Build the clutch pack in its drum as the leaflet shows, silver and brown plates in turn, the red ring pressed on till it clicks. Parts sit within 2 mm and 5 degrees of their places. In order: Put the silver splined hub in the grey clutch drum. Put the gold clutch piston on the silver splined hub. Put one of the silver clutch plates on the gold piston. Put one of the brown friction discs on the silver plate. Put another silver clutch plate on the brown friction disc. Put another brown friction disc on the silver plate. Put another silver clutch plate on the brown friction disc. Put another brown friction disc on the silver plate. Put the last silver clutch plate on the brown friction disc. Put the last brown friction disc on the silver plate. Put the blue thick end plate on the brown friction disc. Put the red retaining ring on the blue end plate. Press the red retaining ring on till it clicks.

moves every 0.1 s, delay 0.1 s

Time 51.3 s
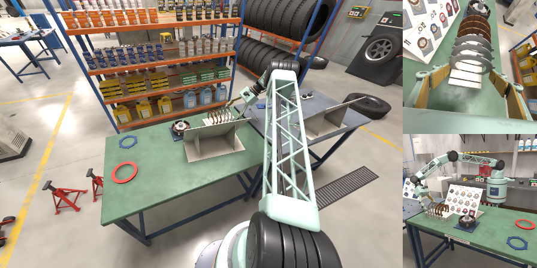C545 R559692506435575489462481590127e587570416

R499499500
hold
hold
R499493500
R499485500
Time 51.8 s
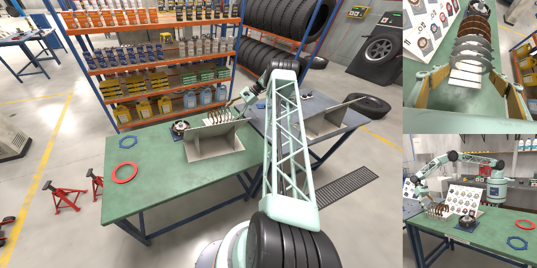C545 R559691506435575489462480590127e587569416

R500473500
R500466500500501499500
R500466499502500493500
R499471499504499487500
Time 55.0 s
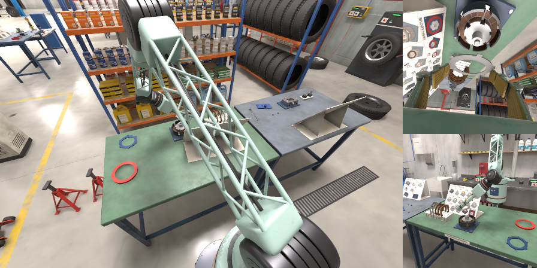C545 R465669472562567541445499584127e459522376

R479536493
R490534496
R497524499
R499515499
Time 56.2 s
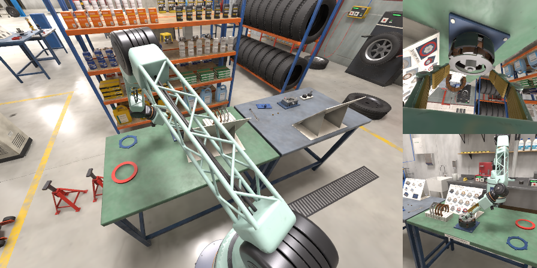C545 R459686470563565542444500583127e450537378

R500509500499500501500
R500507500499500501500
R500505500500500501515
hold
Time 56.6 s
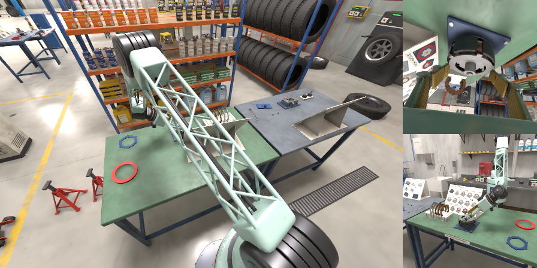C545 R459689470563566542445500583127e450539379

R500501500500500500500
hold
hold
hold
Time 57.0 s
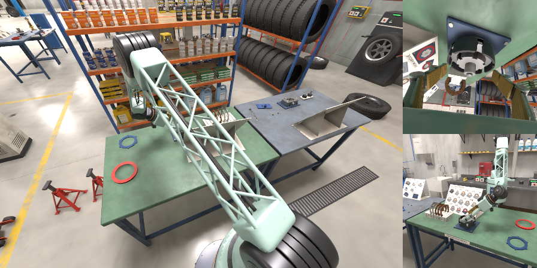C545 R459689470563566542445500583142e450539380

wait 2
R500493500
R501485500501501500503
R507473501502503501500
R516468504503505502500
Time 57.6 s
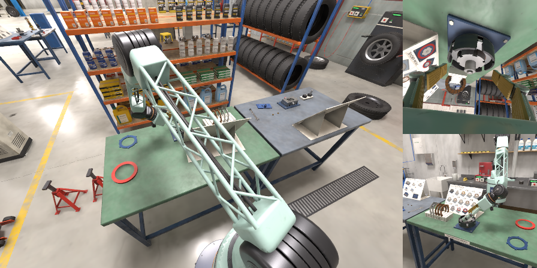C545 R459685470563565542446499584144e452534378

R532476509504506502500
R546492513504506502500
R553504515504505501500
R554506514504505501500
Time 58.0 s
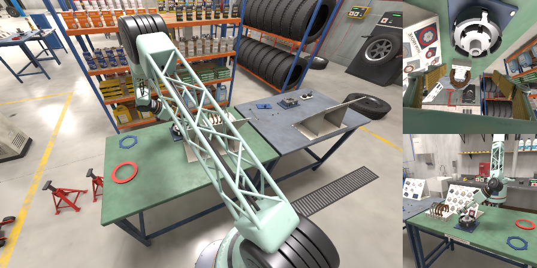C545 R475677474564565541453492588145e463528382

R552507513504505501500
R550508514504505501500
R544510512504504501500
R536513509503503501500
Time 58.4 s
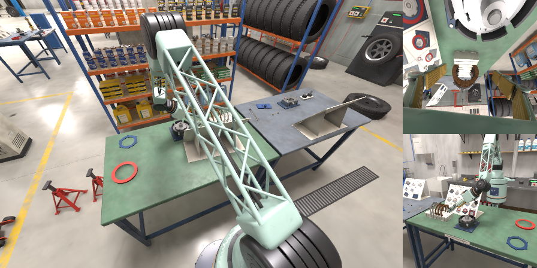C545 R497680481565564540459486590145e475528390

R523512506503502500500
R513508503
R505504501501501499500
hold
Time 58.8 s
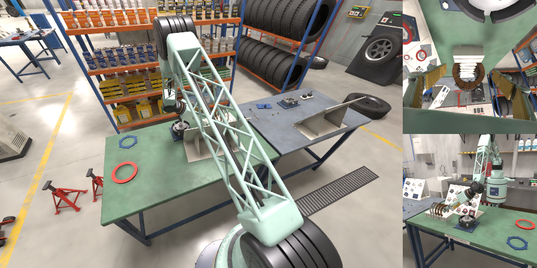C545 R506685483566563540462483591145e479531394

R500500500500500500500
hold
hold
R503504503
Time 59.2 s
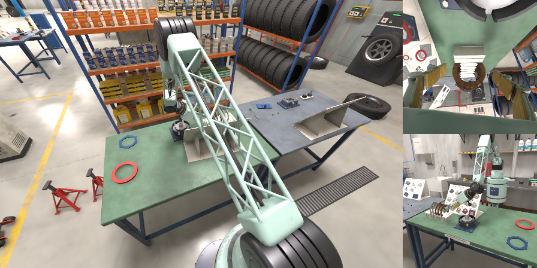C545 R506685483566563540462482591145e478531394

R508508505
R514513508
R516515509
R514513508
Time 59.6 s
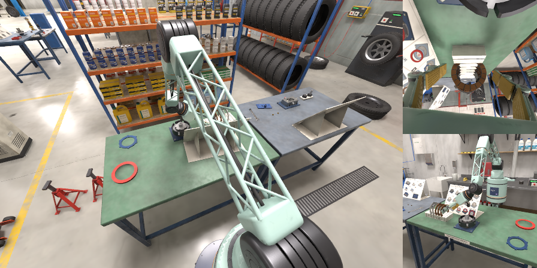C545 R511689485567563539463483591145e481535397

R509508506500499500474
R504503503
hold
R501501500
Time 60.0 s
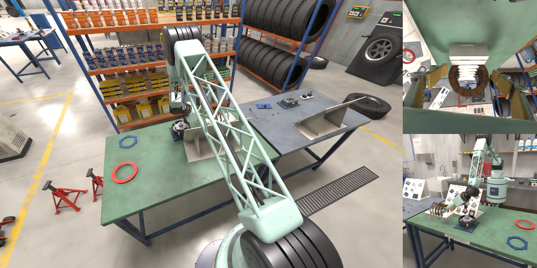C545 R514692488566563540462483591127e483537399

hold
hold
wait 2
R500494500
R500486500500500500500
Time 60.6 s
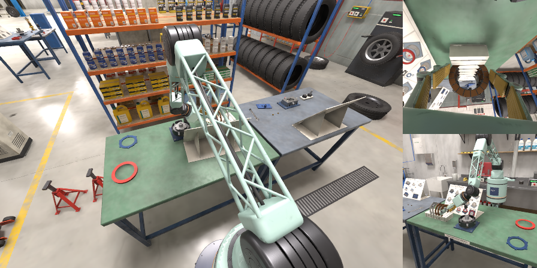C545 R514691487566563540462483591126e483536398

R499475500500500501500
R498470499499500504500
R495477497496501509500
R492489497493501514500
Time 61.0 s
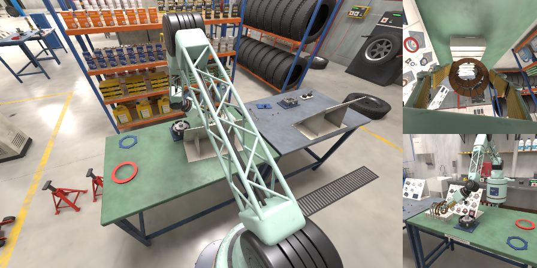C545 R513681487562568539463482591126e487525394

R490496498492500517500
R490497497492500518500
R489495496492500519500
R489496498492500520500
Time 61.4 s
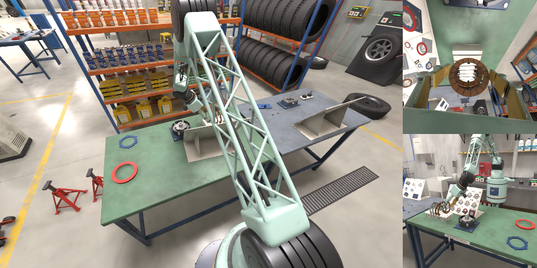C545 R509679485544584531467483593126e496514392

R490496497491500520500
R490495498492500519500
R490495498492499519500
R489495498493499519500
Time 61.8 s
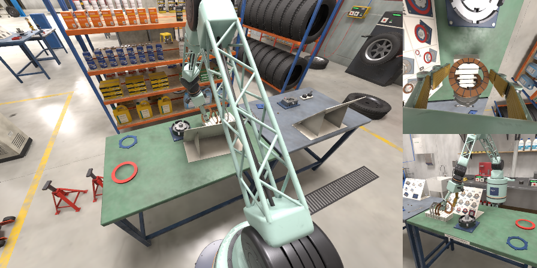C545 R504677484522595520471486595126e508508391

R489495497493500519500
R488497497492500519500
R485497496492500519500
R481497495492500519500
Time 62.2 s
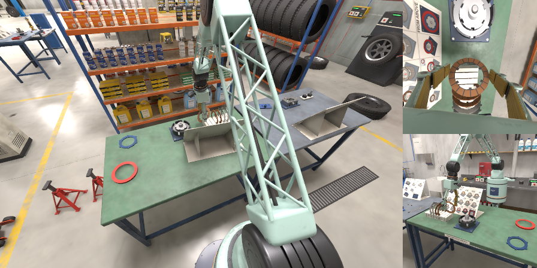C545 R498675482498599510474490596126e517507392

R476498493493500520500
R471499492493499520500
R467499491493499520500
R463499489492500520500
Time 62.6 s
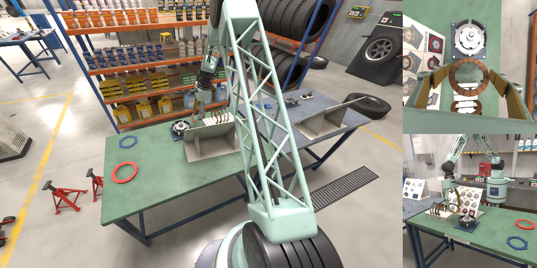C545 R487674478473596500475493597126e523510396

R461500489492500520500
R461500489492500520500
R461502489493500520500
R461504489493500520500
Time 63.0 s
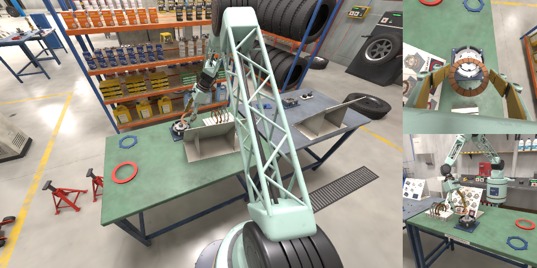C545 R470674473450586490477498597126e524517400

R468514491494500516500
R478524494496500511500
R487525495
R494517497
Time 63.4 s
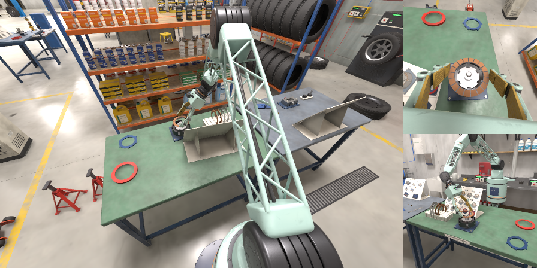C545 R459682470438577484476501597126e523528406

R498508499
hold
hold
hold
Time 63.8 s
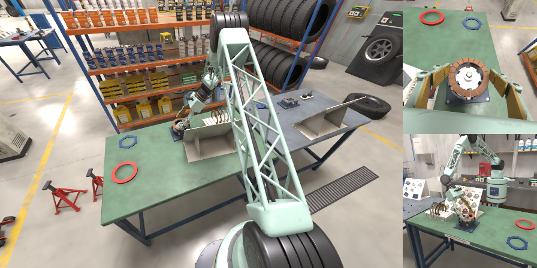C545 R459684470437577485477500597126e523530407

R500503500
R500506500500500501500
R500508500
R500509501
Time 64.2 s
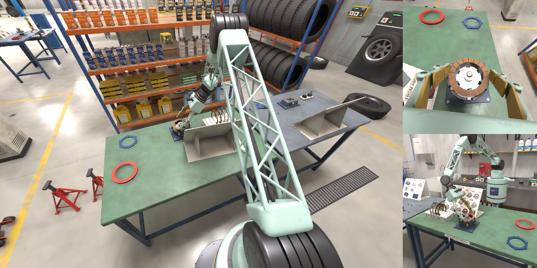C545 R459687470437576485476500597126e523531408

R500507501
R500505500499500501515
hold
R500501500500500500500
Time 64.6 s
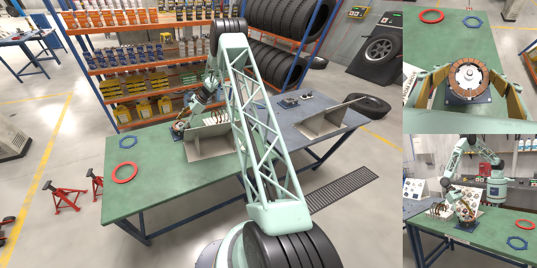C545 R459689470436575484476501597133e523534409

hold
hold
hold
R500494500
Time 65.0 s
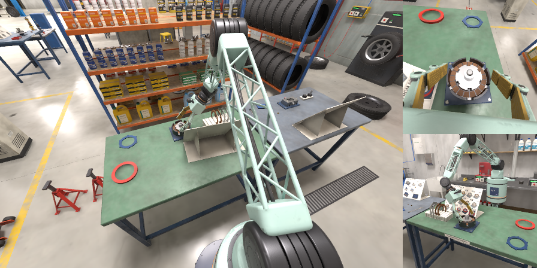C545 R459689470436576484476501597141e523534409

R501486501501500500506
R504474502502499500500
R510466503502498500500
R525469508502498500500
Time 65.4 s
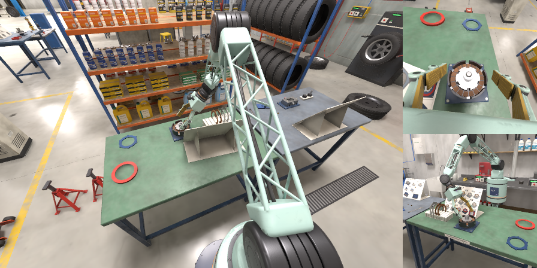C545 R461679471436576486475498597147e525526406

R539480513502498501500
R547489516501498501500
R549492516501497501500
R549493517501498501500
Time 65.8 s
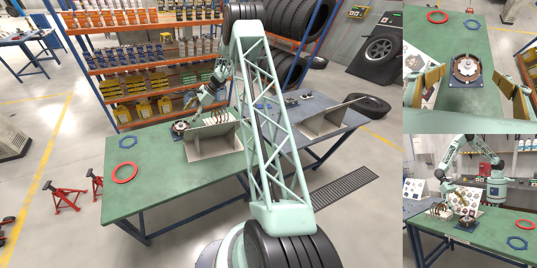C545 R479672477436576486473494596147e538524406

R549494517502498501500
R549494516502498501500
R549493516502498500500
R549494516502498500500
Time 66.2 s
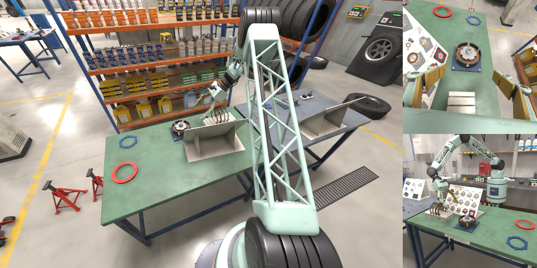C545 R501669484436575486470491595147e551527407

R548494517502498500500
R548494517502499500500
R548494516502499501500
R549495516503499501500
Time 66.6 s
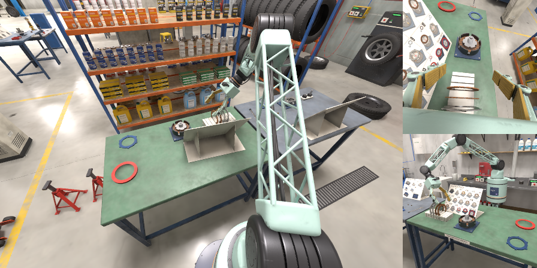C545 R522666492435575487467488594147e564532409

R549499517503498500500
R547506516502498500500
R546514516502499501500
R543523515503499501500
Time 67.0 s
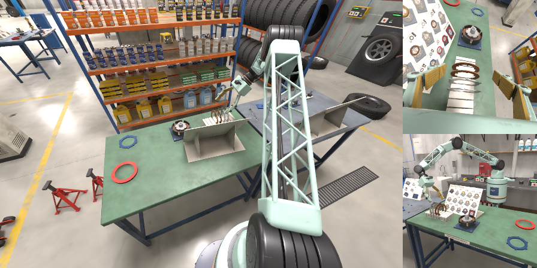C545 R543668499435575487465485592147e577543411

R538528513503498501500
R530530511503499500500
R522528509503500500500
R514520505502500500500
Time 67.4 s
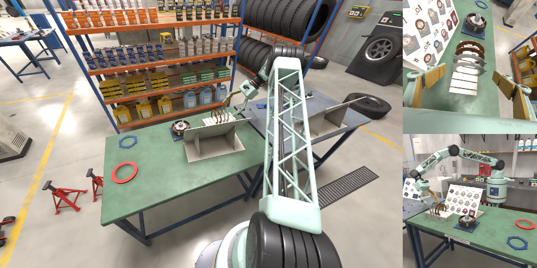C545 R557679504435575488462482591147e586559414

R508513503
R503505502
hold
R499501500
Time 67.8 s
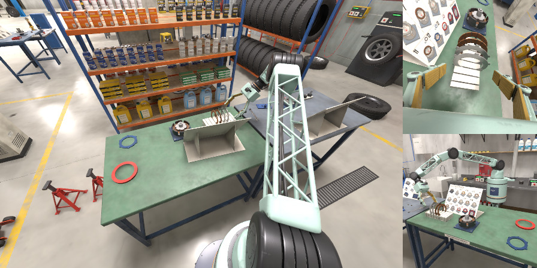C545 R560683504435575488462481591147e587563414

hold
R499501500
R496504500
R492509498
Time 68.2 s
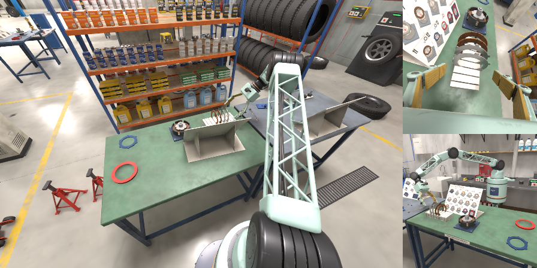C545 R559684504435575489462481591147e587562414

R486515497
R484518497
R486515498
R491509499501500500474
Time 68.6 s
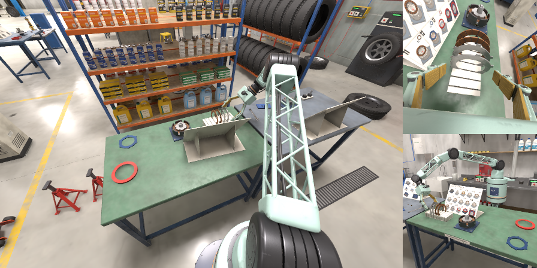C545 R552690503435575488462481591147e583564416

R496504499
hold
hold
R500500500
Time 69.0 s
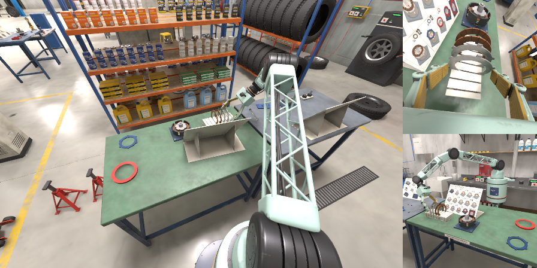C545 R551691503435575489462480590127e583564416

hold
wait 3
R500494500
R500486500
R500473500
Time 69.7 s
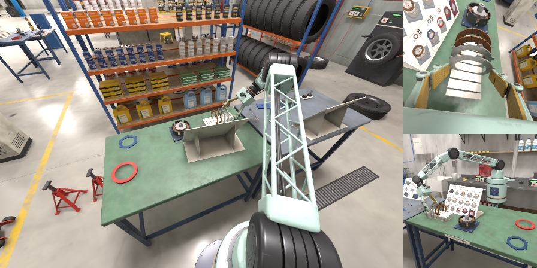C545 R551690503435575489462480590127e583562415

R500464500500500498500
R500462500502500493500
R499464499504499487500
R498467499505499483500
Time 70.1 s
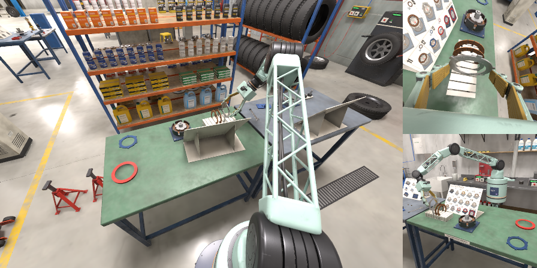C545 R551676503439579492462480590127e578544411

R499468500506499481500
R499468500506499481500
R498469499506500481500
R493472498506500481500
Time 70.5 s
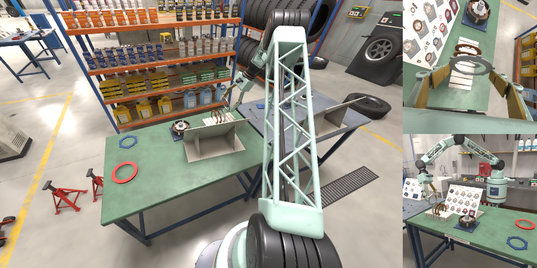C545 R551662503461592501457481588127e566520402

R488476495506499481500
R478484493506499481500
R469490490507500481500
R459498486507500482500
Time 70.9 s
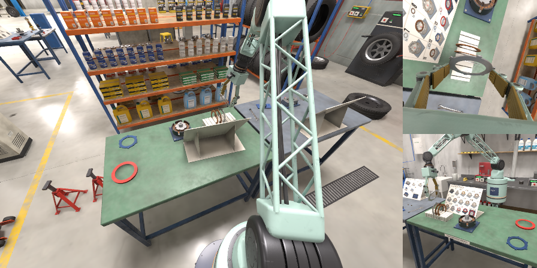C545 R544654500485598510452483586127e549503392

R453504484506500483500
R451508484505500484500
R450509484505500484500
R450508483505500484500
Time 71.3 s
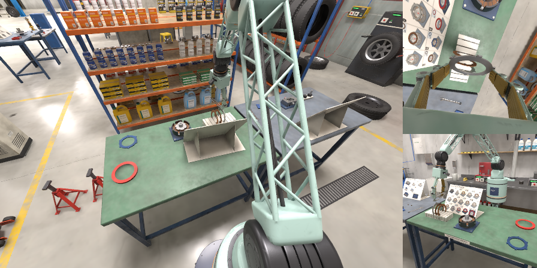C545 R525656493508598520449487585127e526496386

R450508483505500485500
R450510483505500485500
R451510483506500485500
R451510484506500484500
